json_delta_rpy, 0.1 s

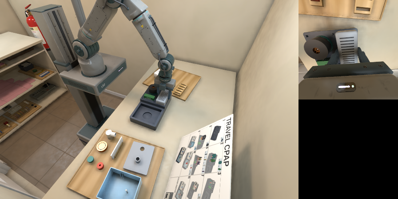R 545 27 77, 0 0 -100, 100 2 0, 55. Base. Camera 749 -572 679, -32 63 -71, 90 43 -2

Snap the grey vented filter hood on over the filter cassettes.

{"arm": {"rotation": {"roll": 0.2, "pitch": 0.0, "yaw": 0.0}, "grip": 0.41}}
